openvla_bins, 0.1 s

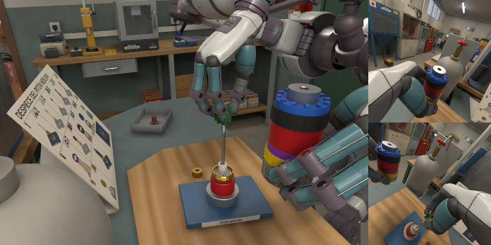R 76 -28 503, 5 91 42, -87 24 -42, 14, tips 21 39 153, 34 70 155, 9 75 155. L 129 49 320, -63 50 59, 45 -39 81, 50, tips 22 -22 153, 33 -92 155, 8 -93 155. Camera 427, -4 -91 -41

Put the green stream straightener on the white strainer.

129 129 129 128 128 128 1 128 128 128 128 128 128 128 128 128 128 128 128 128 128 128 75 128 128 128 128 128 128 128 128 128
